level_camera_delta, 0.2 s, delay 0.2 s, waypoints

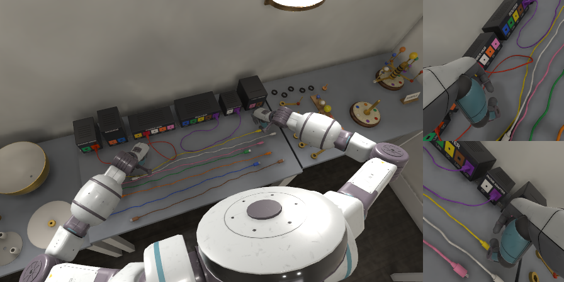R 351 1226 757, 11 99 1, -51 5 86, 5, tips 24 40 133, 26 76 136, 9 54 93. L -257 1210 519, -8 100 0, -17 -2 -99, 5, tips 24 -40 133, 26 -77 135, 8 -54 93. Base. Camera 1269, 6 88 47, 100 -7 0

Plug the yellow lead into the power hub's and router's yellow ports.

R507504494499521498501t500499501i500500500m500501500 L419509451497487502501t499501501i500500501m500500500 B500501500
